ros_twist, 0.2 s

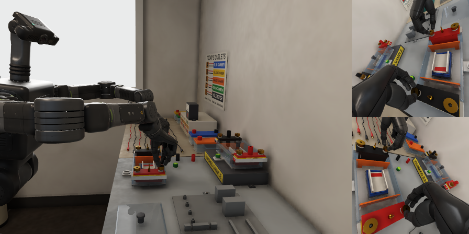R 532 -115 100, 0 0 -100, 74 67 -1, 12, tips 15 33 124, 23 60 125, 6 61 125, -10 40 66, -22 39 59. L 536 132 100, 0 1 -100, -68 74 1, 12, tips 15 -33 124, 23 -60 125, 6 -61 125, -10 -40 66, -22 -40 59. Base. Camera 452 -1005 442, 14 97 -19, 99 -14 3

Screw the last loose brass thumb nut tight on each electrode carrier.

right_twist: {linear: {x: 0.000, y: 0.000, z: 0.000}, angular: {x: -0.01, y: 0.00, z: 1.40}}
right_gripper: {position: 0.012}
right_thumb: {thumb_x: 0.000, thumb_y: 0.000, thumb_z: 0.000}
right_index: {index_x: 0.000, index_y: 0.000, index_z: 0.000}
right_middle: {middle_x: 0.000, middle_y: 0.000, middle_z: 0.000}
right_ring: {ring_x: 0.000, ring_y: 0.000, ring_z: 0.000}
right_little: {little_x: 0.000, little_y: 0.000, little_z: 0.000}
left_twist: {linear: {x: -0.005, y: -0.003, z: -0.001}, angular: {x: 0.00, y: 0.01, z: 1.37}}
left_gripper: {position: 0.012}
left_thumb: {thumb_x: 0.000, thumb_y: 0.000, thumb_z: 0.000}
left_index: {index_x: 0.000, index_y: 0.000, index_z: 0.000}
left_middle: {middle_x: 0.000, middle_y: 0.000, middle_z: 0.000}
left_ring: {ring_x: 0.000, ring_y: 0.000, ring_z: 0.000}
left_little: {little_x: 0.000, little_y: 0.000, little_z: 0.000}
cmd_vel: {linear: {x: 0.000, y: 0.000}, angular: {z: 0.00}}
